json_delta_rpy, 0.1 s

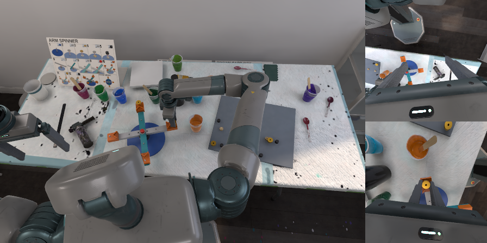R 534 -131 131, 0 0 -100, -95 30 0, 25. L 303 276 485, 0 0 -100, 0 100 0, 128. Base. Camera -55 -139 1098, 51 -3 -86, -18 -98 -7

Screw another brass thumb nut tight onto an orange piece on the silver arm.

{"right": {"rotation": {"roll": 0.0, "pitch": 0.0, "yaw": -11.7}, "grip": 0.00}}
